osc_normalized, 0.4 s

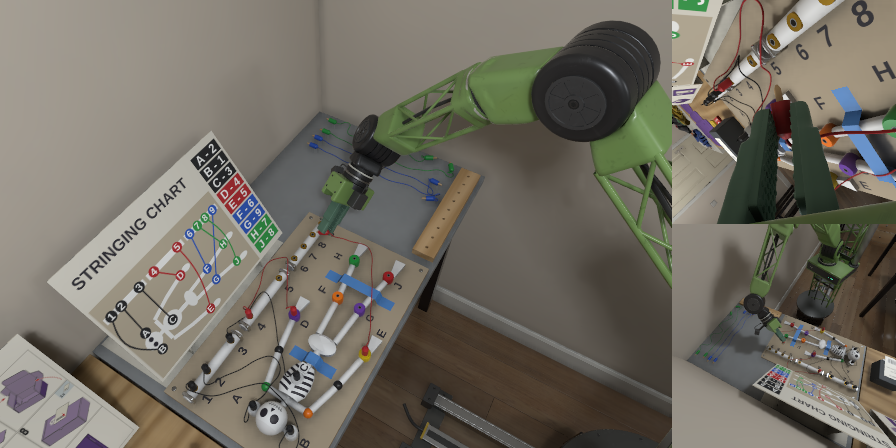R 917 322 104, -9 72 -69, -13 -69 -71, 12. Base. Camera 400 695 979, 47 -38 -80, -62 -78 0

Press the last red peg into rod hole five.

[0.009, 0.413, 0.016, 0.042, 0.558, -0.428, 0.99, 0.000, 0.000, 0.000]
